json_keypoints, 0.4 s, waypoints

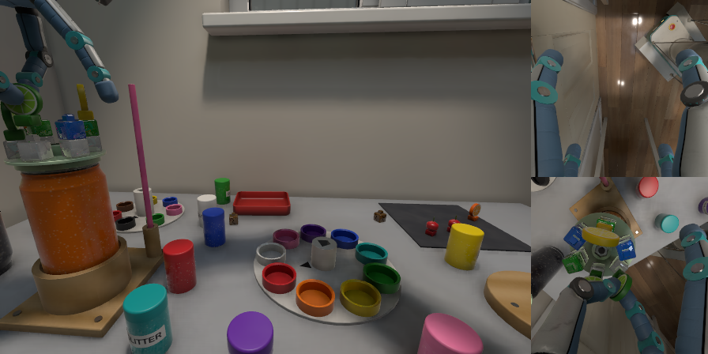R 466 -50 247, 0 0 -100, -82 57 0, 0, tips 0 -7 122, 76 0 122, 0 6 122, -78 0 121. L 389 266 340, 0 0 -100, 0 -100 0, 126, tips 0 73 123, 73 0 123, 0 -73 123, -73 0 123. Base. Head -42 16. Camera 147 -62 233, 71 -64 -28, -67 -74 0
{"right": {"points": [466.2, -49.6, 367.1, 474.4, -55.6, 247.1, 458.0, -44.1, 247.1], "thumb": [0.0, -7.2, 122.1], "index": [75.6, 0.0, 121.8], "middle": [0.0, 6.0, 122.0], "ring": [-78.0, 0.0, 121.1]}, "left": {"points": [389.2, 266.3, 460.1, 388.9, 193.3, 340.1, 388.9, 339.4, 340.1], "thumb": [0.0, 72.7, 123.1], "index": [72.8, 0.0, 123.1], "middle": [0.0, -72.8, 123.1], "ring": [-72.8, 0.0, 123.1]}, "base": [0.0, 0.0, 0.000], "head": [-0.732, 0.279]}

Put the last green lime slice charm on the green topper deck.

{"right": {"points": [466.1, -48.8, 361.7, 475.1, -56.4, 241.9, 459.3, -44.1, 241.6], "thumb": [0.0, 12.4, 108.1], "index": [75.6, 0.0, 121.9], "middle": [0.0, -21.2, 99.3], "ring": [-77.7, 0.0, 121.3]}, "left": {"points": [389.1, 266.3, 460.1, 388.8, 193.2, 340.2, 388.9, 339.3, 340.1]}, "base": [0.1, 0.0, -0.001]}
